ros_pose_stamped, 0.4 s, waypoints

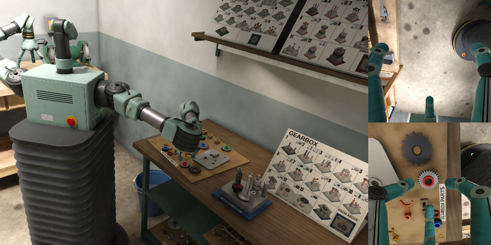R 152 -510 73, 0 0 -100, -13 99 0, 60, tips 0 -38 146, 33 19 146, -33 19 147. L 460 450 321, 0 0 -100, 0 -100 0, 142, tips 0 82 147, 71 -41 147, -71 -41 147. Base. Camera -1051 -624 842, 89 10 -44, 15 -98 9
right_pose: {position: {x: 0.1518, y: -0.5096, z: 0.0725}, orientation: {x: -0.066, y: 0.998, z: -0.001, w: 0.000}}
right_gripper: {position: 0.0603}
right_thumb: {thumb_x: 0.0000, thumb_y: -0.0381, thumb_z: 0.1463}
right_index: {index_x: 0.0334, index_y: 0.0188, index_z: 0.1464}
right_middle: {middle_x: -0.0328, middle_y: 0.0192, middle_z: 0.1468}
left_pose: {position: {x: 0.4595, y: 0.4500, z: 0.3208}, orientation: {x: 1.000, y: 0.000, z: -0.001, w: 0.000}}
left_gripper: {position: 0.1421}
left_thumb: {thumb_x: 0.0000, thumb_y: 0.0820, thumb_z: 0.1466}
left_index: {index_x: 0.0711, index_y: -0.0410, index_z: 0.1465}
left_middle: {middle_x: -0.0711, middle_y: -0.0410, middle_z: 0.1465}
base: {forward: 0.0000, left: 0.0000, turn_left: 0.000}

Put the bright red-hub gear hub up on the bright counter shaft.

right_pose: {position: {x: 0.1522, y: -0.5118, z: 0.0228}, orientation: {x: -0.065, y: 0.998, z: 0.000, w: 0.001}}
right_gripper: {position: 0.0600}
right_thumb: {thumb_x: 0.0000, thumb_y: -0.0382, thumb_z: 0.1463}
right_index: {index_x: 0.0328, index_y: 0.0188, index_z: 0.1463}
right_middle: {middle_x: -0.0329, middle_y: 0.0192, middle_z: 0.1467}
left_pose: {position: {x: 0.4598, y: 0.4498, z: 0.3207}, orientation: {x: 1.000, y: 0.000, z: -0.001, w: 0.001}}
base: {forward: -0.0001, left: 0.0002, turn_left: 0.000}
